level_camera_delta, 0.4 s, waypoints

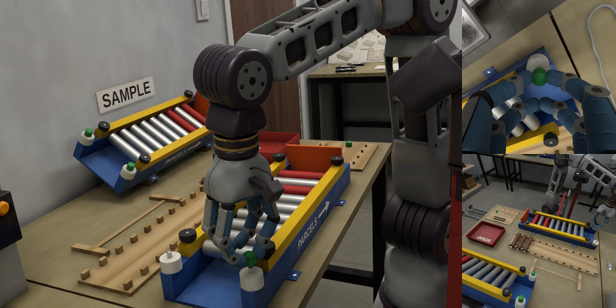R -18 331 595, -5 100 8, -83 0 -55, 12, tips 19 -13 146, 18 15 146, -18 6 144, -18 -6 143. Camera 434, -3 30 95, 99 10 0

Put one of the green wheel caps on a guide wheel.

R500512501500500500488t500510496i500486495m500495498r500504498
